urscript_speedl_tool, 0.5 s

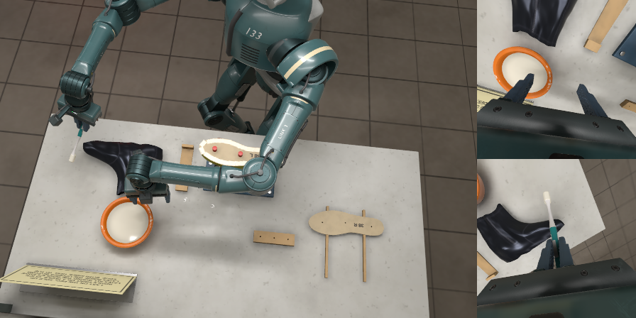R -427 1173 562, -18 98 -9, -91 -14 38, 11. L -211 1215 345, 0 100 -9, 100 1 6, 85. Base. Camera 1346, 4 93 37, 100 -4 0

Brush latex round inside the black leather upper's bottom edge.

speedl(in_tool([0.000, 0.000, 0.000, 0.00, 0.00, 0.00]), a=5) # right
rq_move(255) # right
speedl(in_tool([0.000, 0.000, 0.000, 0.00, 0.00, 0.00]), a=5) # left
rq_move(57) # left
set_base([-0.001, 0.000, -0.341])
